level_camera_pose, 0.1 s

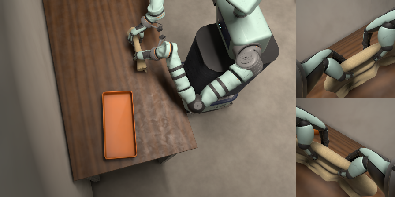R 44 1172 739, -2 93 -36, -97 -11 -24, 16, tips 13 23 105, 18 50 105, 3 52 106. L 64 1171 659, -18 93 31, 96 10 25, 16, tips 13 -21 105, 18 -49 105, 3 -49 106. Base. Camera 1234, 9 93 35, 100 -9 0
R511793435498593464403489476016t500500500i500500500m500500500 L516793415482593531596510525016t500500500i500500500m500500500 B500500500

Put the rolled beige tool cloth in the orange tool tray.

R510787431498593464403489477012t500502500m500497499 L515787411482593531596510525012t500498500m500502499
